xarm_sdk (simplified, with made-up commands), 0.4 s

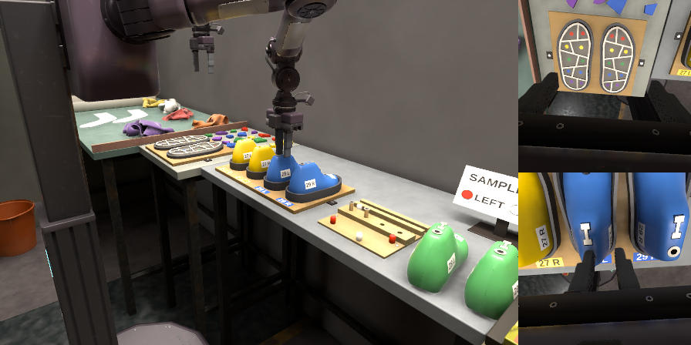R 455 -172 126, -1 0 -100, 1 -100 0, 24. L 484 359 326, 0 0 -100, 0 -100 0, 110. Base. Camera -178 -926 430, 55 76 -35, 81 -59 0
right.set_servo_cartesian([454.5, -171.8, 125.8, -179.8, 0.5, 0.7])
right.set_gripper_position(186)
left.set_servo_cartesian([483.9, 358.6, 326.5, -180.0, 0.2, 0.0])
left.set_gripper_position(850)
base.move(0.0, 0.0, 0.0)

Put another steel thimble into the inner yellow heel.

right.set_servo_cartesian([460.3, -226.9, 144.5, -180.2, 0.0, 0.2])
right.set_gripper_position(217)
left.set_servo_cartesian([481.7, 358.8, 328.0, -180.0, 0.1, 0.0])
base.move(0.1, 0.0, 0.0)
